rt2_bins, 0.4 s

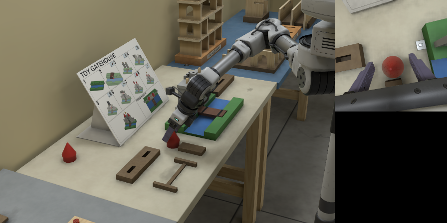R 695 125 49, 47 9 -88, 20 -98 0, 72. Base. Camera -174 1211 839, 56 -69 -45, -79 -62 -4

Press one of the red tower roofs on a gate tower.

0 128 128 108 128 128 128 88 128 128 128
